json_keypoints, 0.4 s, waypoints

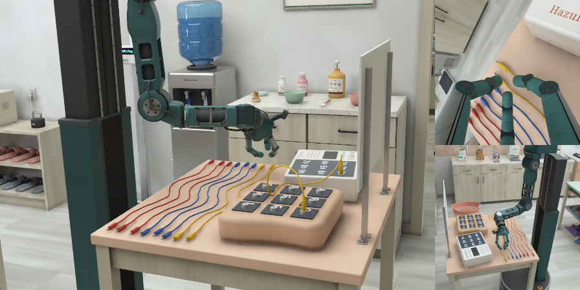R 338 271 73, 3 56 -83, 8 -83 -56, 21, tips 0 -18 153, 16 9 153, -17 10 152. Base. Camera 912 -1449 552, -39 89 -24, 92 39 -4
{"arm": {"points": [334.3, 203.7, 172.3, 336.5, 288.0, 84.4, 339.8, 253.9, 61.5], "thumb": [0.0, -18.4, 153.0], "index": [16.3, 9.4, 152.7], "middle": [-16.9, 9.7, 152.1]}, "base": [0.0, 0.0, 0.000]}

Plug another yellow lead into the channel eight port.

{"arm": {"points": [343.7, 257.7, 124.4, 336.0, 343.2, 38.0, 338.9, 309.7, 14.4], "thumb": [0.0, -18.8, 152.8], "index": [16.4, 9.1, 152.8], "middle": [-17.4, 10.1, 152.4]}}
